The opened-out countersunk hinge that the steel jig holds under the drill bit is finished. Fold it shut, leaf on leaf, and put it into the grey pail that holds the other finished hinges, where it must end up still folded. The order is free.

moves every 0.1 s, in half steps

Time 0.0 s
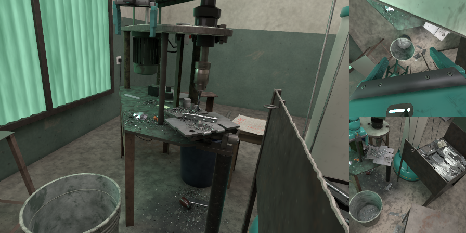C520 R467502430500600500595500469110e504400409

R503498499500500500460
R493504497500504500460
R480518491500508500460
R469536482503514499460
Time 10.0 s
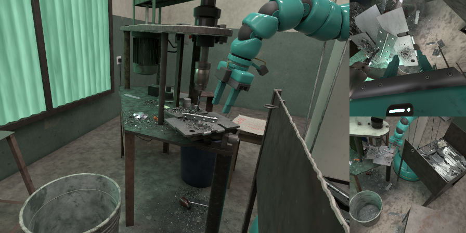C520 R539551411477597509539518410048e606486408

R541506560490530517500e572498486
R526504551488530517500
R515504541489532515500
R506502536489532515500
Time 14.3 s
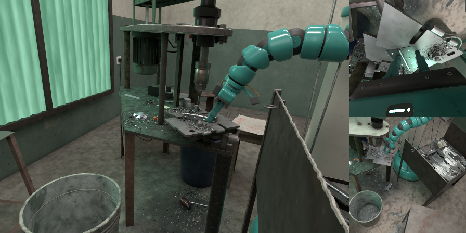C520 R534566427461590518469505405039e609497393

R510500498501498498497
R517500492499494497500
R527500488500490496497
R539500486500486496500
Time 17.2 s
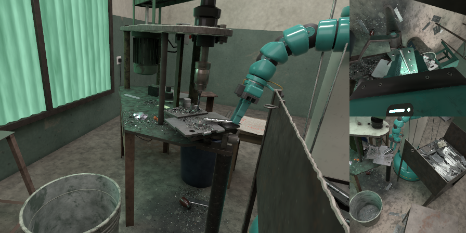C520 R554565420464592485489480403035e625490405

hold
hold
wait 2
R499498502
hold
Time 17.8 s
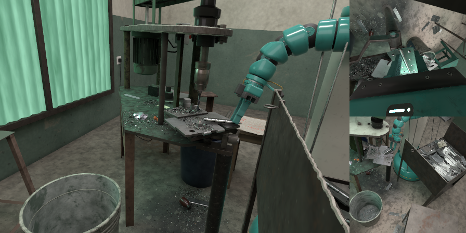C520 R554565420464592485489480403035e625490405

hold
hold
R500498500500500500510
R500498500500500500506
hold
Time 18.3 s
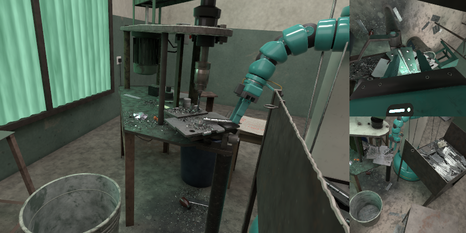C520 R554565420464592485489480403044e625490406

hold
hold
hold
Re496504494
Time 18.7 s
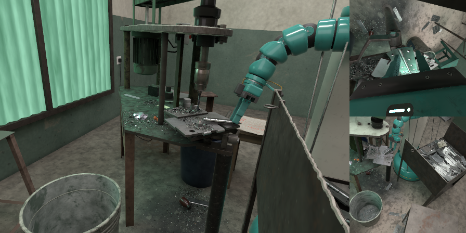C520 R554565420464592485489480403041e625490406

Re490510483
Re487514475
Re485512474
R503496499
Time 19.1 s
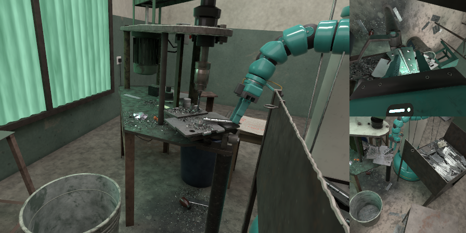C520 R554565420464592485489480403041e623492401

R503490499
R504484502499502506500
R507482505502504516500
R510486513502502516500e535488505
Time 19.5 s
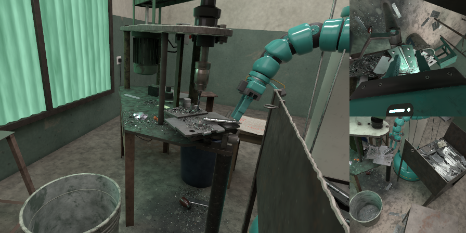C520 R555562421457589486489479403041e625491399

R512492518e525486522
R508496517e512490523
Re505496509
hold
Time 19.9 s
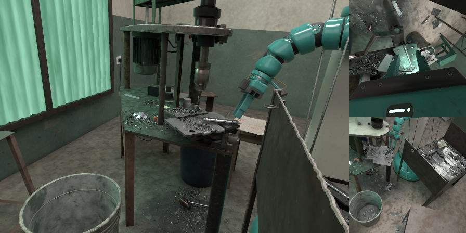C520 R556561424456589486490479403041e629489403

R503500499
R503500499500502500540
R503500499500502500540
R501500498500500500540
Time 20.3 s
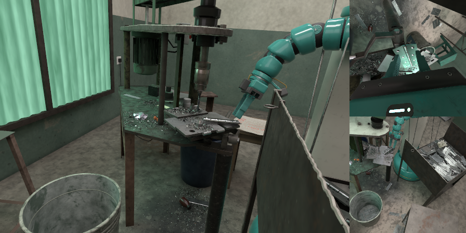C520 R556561424456589486489479403045e629489403

R500498500500500500540
R500498500500500500530
hold
hold
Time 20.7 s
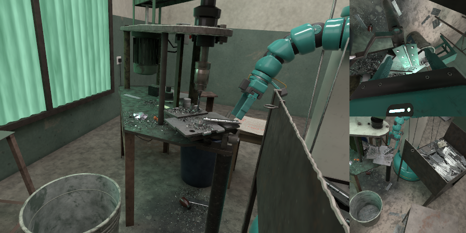C520 R556561424456589486489479403086e629489403

hold
hold
R503506503
R504514506e493510497
R505518504e492512494
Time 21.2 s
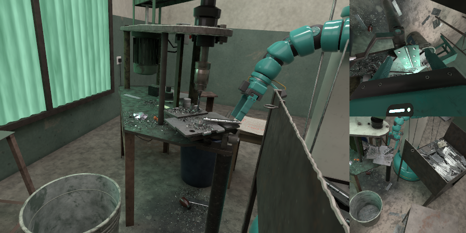C520 R556563424456589486489479403086e628490403

R504518502e493510497
R500514500
R500510500
R501506498
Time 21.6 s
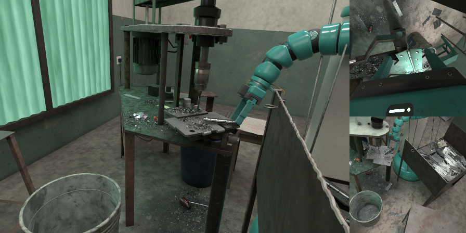C520 R556567425456589486489479403086e627492402

hold
hold
R502500501
R502500501500500500493
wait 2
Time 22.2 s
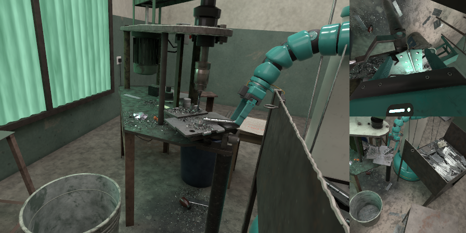C520 R556567425456589486489479403086e627492402

hold
R501500498500500500493
hold
R502498501500500500493
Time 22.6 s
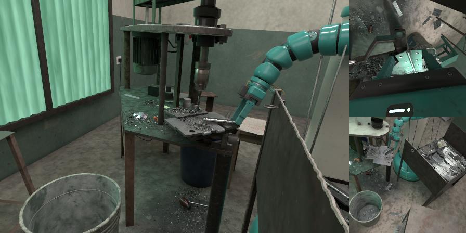C520 R556567424456589486489479403066e627492402

R502498501
R501498498502500501493
R501500498
R500500500500500500500
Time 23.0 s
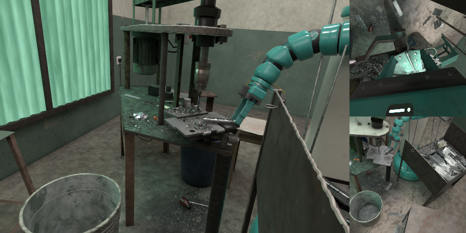C520 R556567424456589486489480403064e627492402

R501498498493500501500
R501496498484500502493e486508511
R502494496477500503500e477514507
R502494496477500503500e472516505
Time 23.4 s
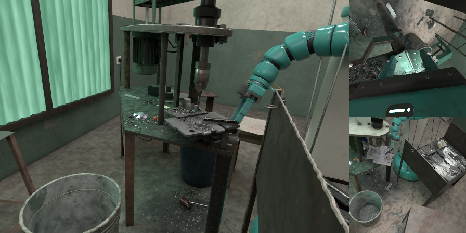C520 R556566424454585475490467406063e625493404

R502498496484500502500
R499498497494500499492
hold
hold
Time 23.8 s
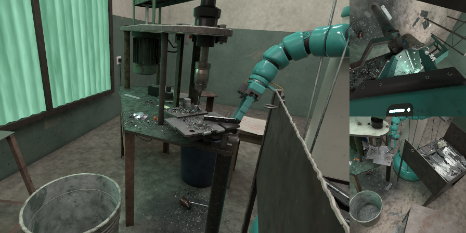C520 R556565424454584471490462408060e622494405

hold
R501506498493500501493e488510501
R501502498486500502500e479514508
R498500499482500501493
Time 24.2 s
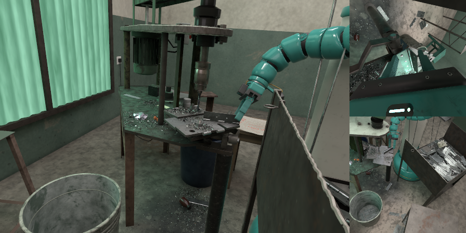C520 R556565424453581465491456411046e620496405

R501496503482500501500e480508520
R502496501488500501493
hold
R503500499500500500492
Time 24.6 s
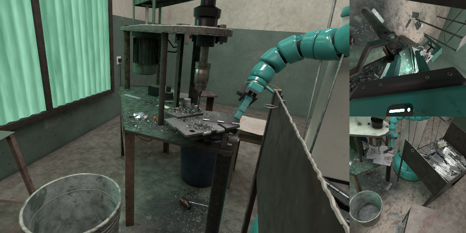C520 R556565424453578460491450414039e618497408

hold
hold
R501500498
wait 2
R500494500503500499500
R498492499504500500500
